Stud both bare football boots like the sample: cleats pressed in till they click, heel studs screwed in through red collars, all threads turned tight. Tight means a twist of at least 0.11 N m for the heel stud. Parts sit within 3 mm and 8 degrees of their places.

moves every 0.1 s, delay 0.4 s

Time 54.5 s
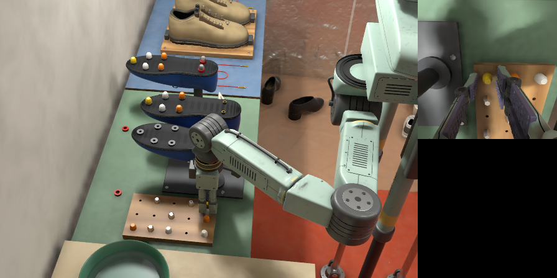C545 R498771461500600500489500401030e569711404

hold
hold
hold
hold
hold
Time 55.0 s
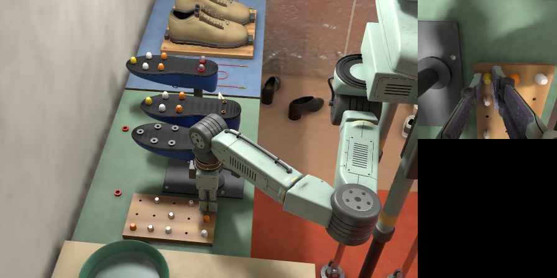C545 R498771461500600500489500401015e569711404

hold
R500495500
R500487500
R500474500e501484501
R500463500e500480502
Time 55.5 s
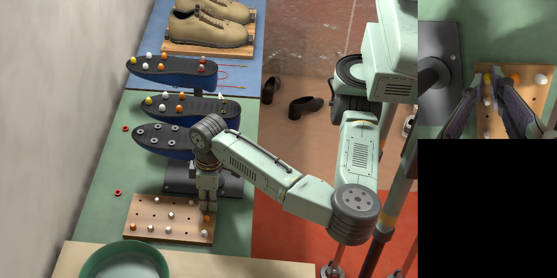C545 R498771461500600500489500401014e569711404

R500453500e500476503
R500448500e498474505
R499446501e498474505
R496447502e494474507
R487452508e483474511
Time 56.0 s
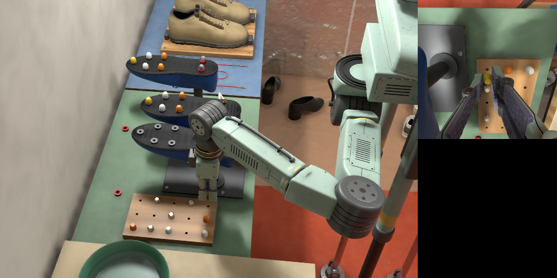C545 R498758461499600500489500401014e569705404

R477459516e472475515
R467468523e461478520
R460477527e457482524
R456485529e454487527
R455490530e456490529
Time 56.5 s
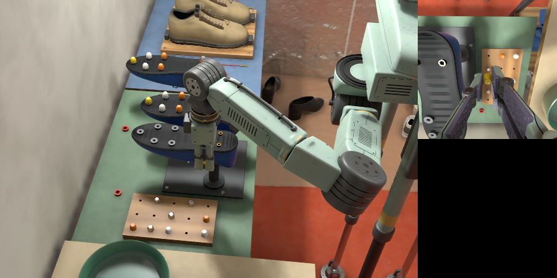C545 R496734462500600500489500401014e566692408

R454493531e457492531
R454496531e459495533
R457499529e463499532
R463502525e469501529
R476505516
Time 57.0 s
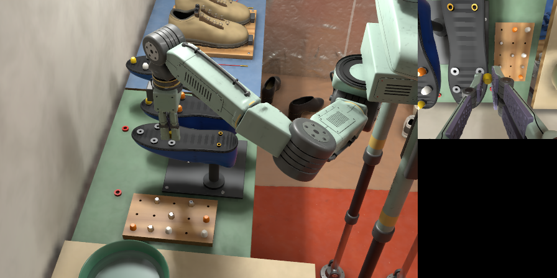C545 R474721478501600500489500401014e544683421

R486507508
R494506503
hold
hold
hold
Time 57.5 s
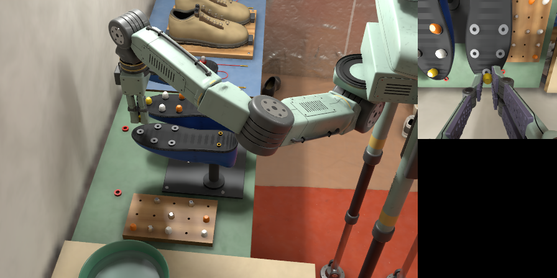C545 R456721490500600500489500401014e526682437

R500509500
R500517500
R500518500
R500514500
R500510500
R500508500
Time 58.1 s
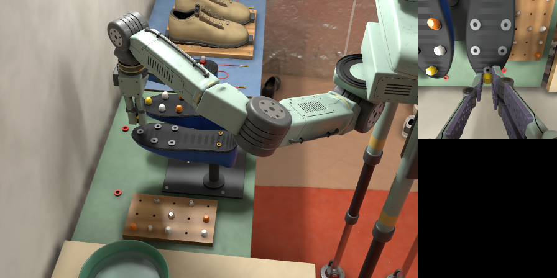C545 R455724491500600500489500401014e525683437

R500508500e501501499
R500510500e501501499
R500513500
R500517500
hold
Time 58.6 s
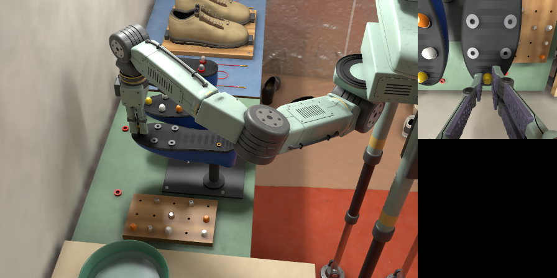C545 R455731491500600500489500401014e525687436

hold
R499507500
R499500500
R500498501
hold
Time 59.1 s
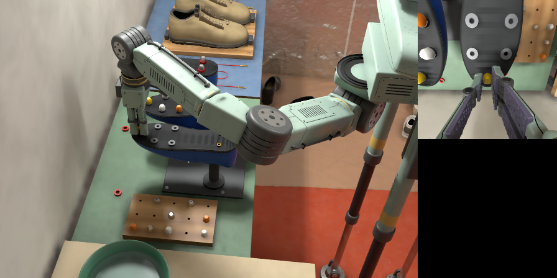C545 R455731491498600500489500401014e525687435

hold
R500498500500500500513
hold
hold
hold
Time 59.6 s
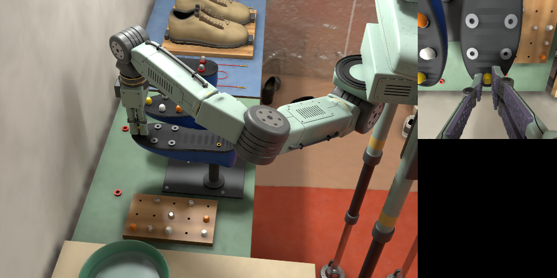C545 R455731491500600500489500401014e525687436

hold
R500500500
R500497500500500500503
R500492500
R500485498
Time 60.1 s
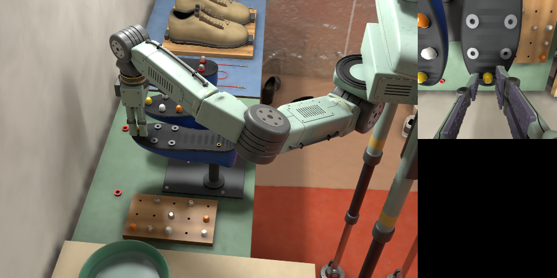C545 R455731491500600500489500401027e525686436

R502480494e504489501
R506482485e511490494
R511489472e518495484
R515499461e523502476
R517505454e528505472
R518509452e530508472
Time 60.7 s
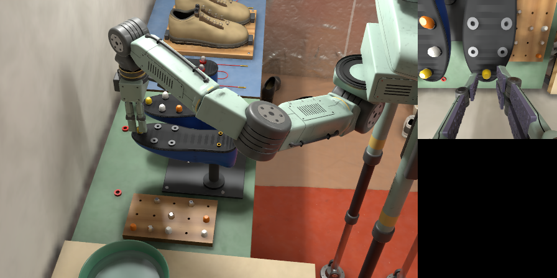C545 R455726490500600500489500401030e525684436

R519514452e530511473
R518520454e531514474
R516526458e527516478
R514533462e525520480
R513539467e523522482
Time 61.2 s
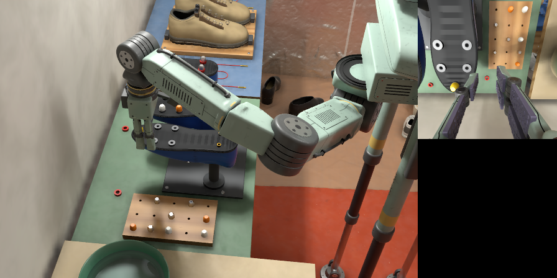C545 R462724472499600500489500401030e538685424

R510544473e520523485
R508549480e516524488
R505548487e509523492
R503544492e506522494
R501533496e502516497
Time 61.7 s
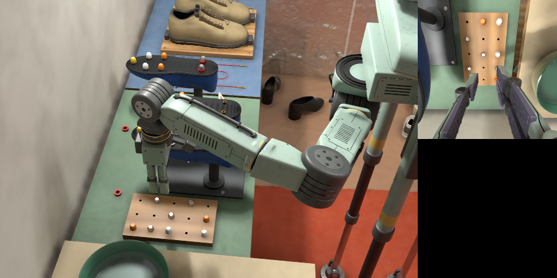C545 R471739448500600500489500401030e553694412

R501523499
R500512500
hold
hold
hold
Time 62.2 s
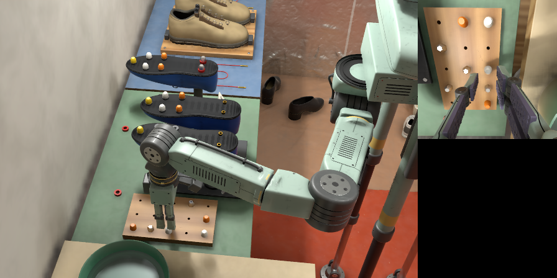C545 R473761442500600500489500401030e557706408

R500506499
R500513499
R500514500
R500509501
R500506500
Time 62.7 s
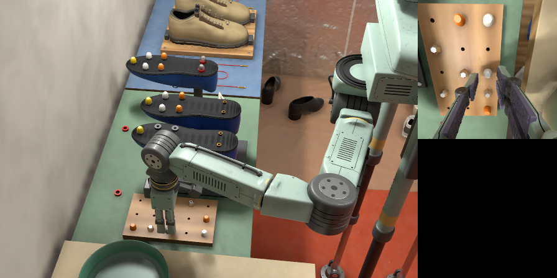C545 R473766441500600500489500401030e557707408

hold
R500502500
R500500500500500500470
R500500500
hold
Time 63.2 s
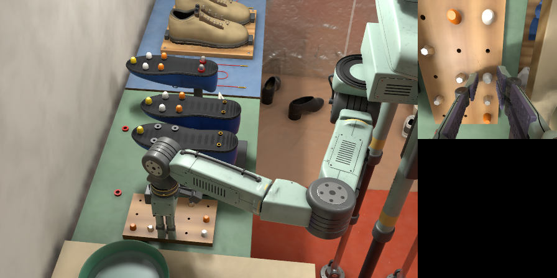C545 R473771441500600500489500401030e557710407

hold
hold
hold
hold
hold
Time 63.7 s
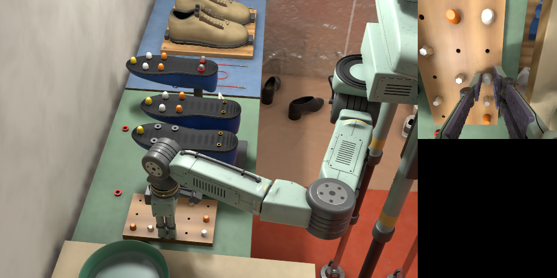C545 R473771441500600500489500401016e557711407

R500499500
R500495500
R500488500
R500476500e501485501
R500466501e500480502
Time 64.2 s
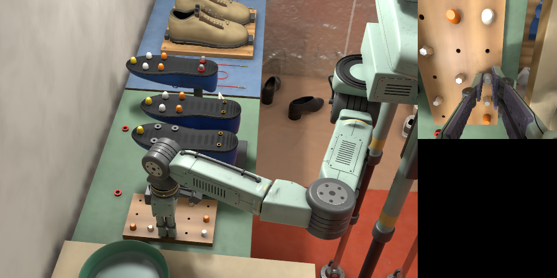C545 R473771441500600500489500401014e557711407

R500455504e497477504
R499450508e495475506
R498449514e492474508
R497452520e489475510
R496456527e485476513
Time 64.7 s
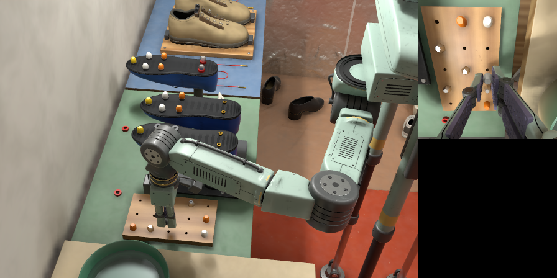C545 R474760442500600500489500401014e558705408

R495460534e482478515
R494467540e479480517
R493472544e477481519
R493479548e476485520
R492484550e475487522
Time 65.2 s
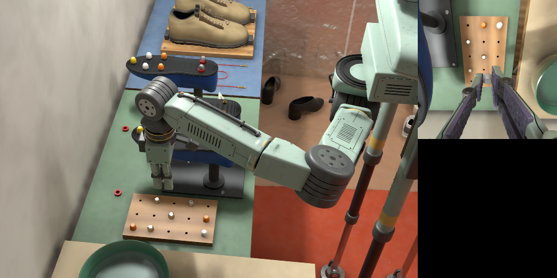C545 R472734452500600500489500401014e553692413

R492489551e474489524
R492493551e474491525
R494496545e478494522
R495499536e482497518
R496504524e488500511
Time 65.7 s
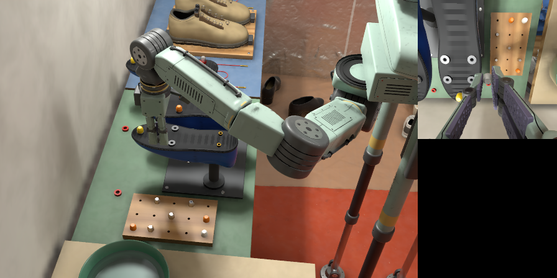C545 R469722476500600500489500401014e541683423

R498507512e494502504
R500505504e499502500
hold
hold
hold
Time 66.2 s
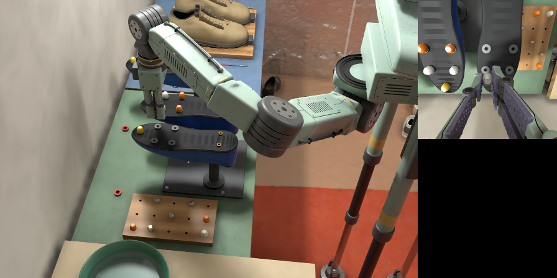C545 R466722495500600499489499401014e530680434

R500509500
R500517500
R500518500
R500514500
R500510500
R500508500
